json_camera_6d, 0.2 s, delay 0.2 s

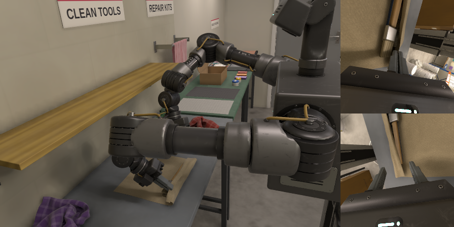R 43 142 1060, 22 97 4, -87 18 46, 60. L -5 266 916, 75 61 26, 64 -55 -53, 2. Base. Camera 637, -8 -92 -38
{"right": {"position": [0.043, 0.142, 1.060], "rotation": [-0.441, 0.138, -0.887, -0.869, 0.182, 0.461], "gripper": 0.060}, "left": {"position": [-0.005, 0.266, 0.916], "rotation": [0.183, -0.563, 0.806, 0.641, -0.554, -0.532], "gripper": 0.002}, "base": [0.000, 0.000, 0.000]}

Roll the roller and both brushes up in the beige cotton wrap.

{"right": {"position": [0.042, 0.141, 1.060], "rotation": [-0.438, 0.136, -0.889, -0.875, 0.165, 0.456], "gripper": 0.060}, "left": {"position": [-0.005, 0.267, 0.916], "rotation": [0.183, -0.563, 0.806, 0.640, -0.554, -0.532], "gripper": 0.000}, "base": [0.000, 0.000, 0.000]}
